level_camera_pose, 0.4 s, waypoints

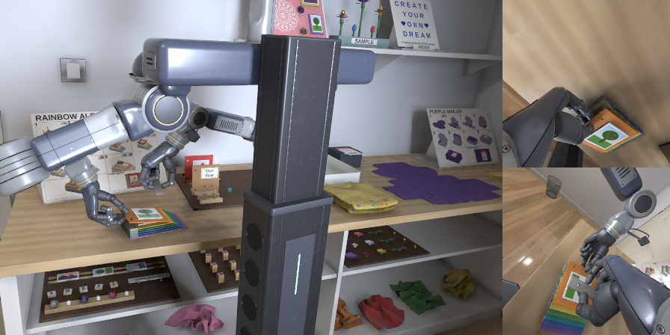R -240 433 1101, 4 100 -1, -93 3 -38, 9, tips 18 29 107, 18 62 108, 7 44 65, -10 42 58, -21 41 53. L -333 505 1079, 83 46 32, 39 -88 26, 2, tips 14 -37 124, 23 -53 126, 6 -55 126, -10 -42 56, -22 -41 51. Base. Camera 556, 2 30 95, 100 -6 0
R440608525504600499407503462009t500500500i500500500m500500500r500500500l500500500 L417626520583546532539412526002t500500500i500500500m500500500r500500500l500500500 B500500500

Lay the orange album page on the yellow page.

R424614516504600498414503450000t500502498i501495498r500499500 L406624516583546533539412526011t501503501i500493500m500495500r500501506l500501504
